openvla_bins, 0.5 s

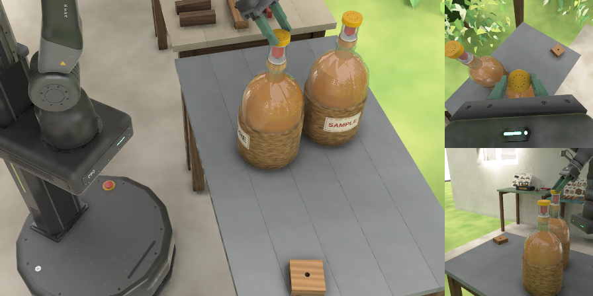R 134 -270 1219, 53 77 35, -56 63 -54, 49. Camera 1171, 0 -65 -76

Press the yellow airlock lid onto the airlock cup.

129 130 131 128 128 128 92
